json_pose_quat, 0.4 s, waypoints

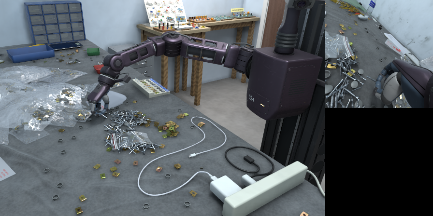R 656 -192 36, -4 7 -100, 88 48 0, 0, tips 15 33 90, 16 45 91, 6 37 57, -8 35 50, -18 34 46. Base. Camera 726 705 512, -29 -84 -45, -95 32 1
{"arm": {"position": [0.656, -0.192, 0.036], "rotation": [0.033, -0.510, -0.859, -0.019], "gripper": 0.000, "thumb": [0.015, 0.033, 0.090], "index": [0.016, 0.045, 0.091], "middle": [0.006, 0.037, 0.057], "ring": [-0.008, 0.035, 0.050], "little": [-0.018, 0.034, 0.046]}, "base": [0.000, 0.000, 0.000]}

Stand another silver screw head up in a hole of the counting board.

{"arm": {"position": [0.654, -0.197, 0.058], "rotation": [0.004, -0.499, -0.867, -0.002], "thumb": [0.015, 0.035, 0.089], "index": [0.016, 0.043, 0.091], "little": [-0.018, 0.034, 0.045]}}
